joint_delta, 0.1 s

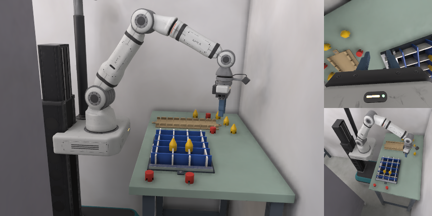R joints 11 27 90 0 62 5, 613 -108 133, 0 0 -100, -28 -96 0, 44. Torso joints 437. Camera 423 -1237 458, -6 96 -27, 100 6 2

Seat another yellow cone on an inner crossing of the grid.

R442542431503525557500
